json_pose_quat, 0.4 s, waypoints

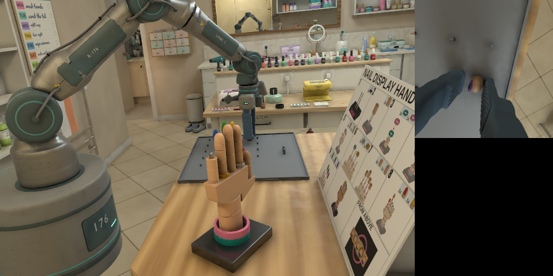R 497 450 906, -1 0 -100, 0 100 0, 29. Camera 688 -659 1291, -29 90 -33, 96 27 -10
{"arm": {"position": [0.497, 0.450, 0.906], "rotation": [0.004, 0.000, -1.000, 0.002], "gripper": 0.029}}

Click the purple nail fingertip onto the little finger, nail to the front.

{"arm": {"position": [0.497, 0.447, 0.900], "rotation": [0.003, 0.000, -1.000, 0.002]}}
